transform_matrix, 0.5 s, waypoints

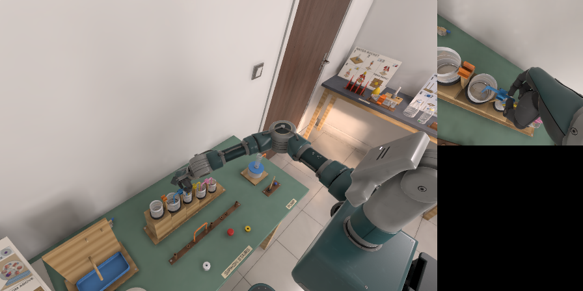R 609 61 172, -14 7 -99, 99 -5 -14, 0, tips 17 35 106, 19 55 109, 7 45 62, -10 43 56, -22 42 51. Base. Camera 138 408 1005, 47 -54 -69, -70 -71 8
matrix: 0.057 0.988 -0.141 0.609 0.997 -0.048 0.065 0.061 0.058 -0.145 -0.988 0.172; gripper: 0.000; thumb: 0.017 0.035 0.106; index: 0.019 0.055 0.109; middle: 0.007 0.045 0.062; ring: -0.010 0.043 0.056; little: -0.022 0.042 0.051
base: 0.000 0.000 0.000

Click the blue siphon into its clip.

matrix: 0.039 0.990 -0.136 0.609 0.998 -0.031 0.060 0.062 0.055 -0.138 -0.989 0.175; gripper: 0.011; thumb: 0.017 0.027 0.106; index: 0.017 0.067 0.108; middle: 0.007 0.044 0.073; ring: -0.010 0.042 0.062; little: -0.021 0.039 0.056
